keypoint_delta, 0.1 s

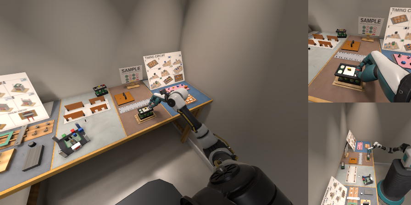R -6 480 492, -55 82 -16, -38 -7 92, 0, tips 15 39 124, 16 53 125, 6 45 62, -10 42 56, -22 42 51. Base. Head -30 38. Camera 566, 3 67 74, 100 -4 0

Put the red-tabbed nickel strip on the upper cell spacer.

R499498499501500501501500501t500499500i500501500m500500500r500499500l500500500 B500500500 E500500
